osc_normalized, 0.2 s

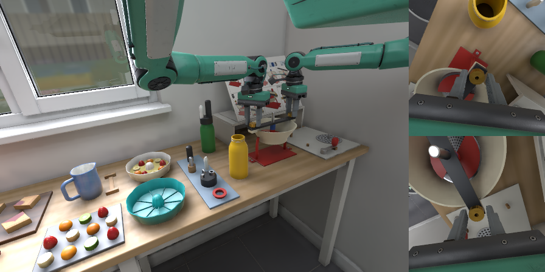R 559 -256 176, 0 -1 -100, 99 -10 0, 35. L 525 -54 177, -1 0 -100, 83 56 0, 35. Base. Camera -125 306 440, 90 -22 -39, -27 -96 -8

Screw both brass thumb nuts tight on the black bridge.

[0.002, -0.003, 0.001, 0.000, 0.002, -0.271, 0.37, -0.001, 0.002, 0.003, 0.000, 0.002, -0.271, 0.36, 0.000, 0.000, 0.000]
